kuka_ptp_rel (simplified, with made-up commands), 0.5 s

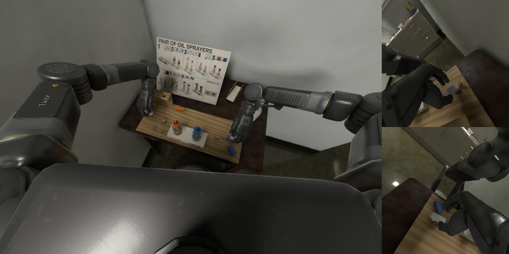R joints 74 46 -103 97 109 -83 -119, 311 -214 846, 0 0 -100, -97 26 0, 31, tips 15 24 124, 24 70 125, 6 70 125, -10 40 66, -22 39 60. L joints 76 29 -105 62 100 -99 -162, 439 269 831, 1 0 -100, 96 -27 1, 32, tips 15 -23 124, 23 -70 125, 6 -70 125, -10 -40 66, -21 -39 59. Torso joints 357. Base. Head 4 64. Camera 58 4 1427, 44 3 -90, 6 -100 0

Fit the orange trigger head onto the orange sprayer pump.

R: PTP_REL {A1 0.00, A2 0.02, A3 0.00, A4 0.06, A5 -0.02, A6 0.02, A7 0.03}
L: PTP_REL {A1 -1.93, A2 -1.11, A3 0.10, A4 -2.56, A5 -0.93, A6 1.20, A7 -1.26}
L: GRIP(32.1)
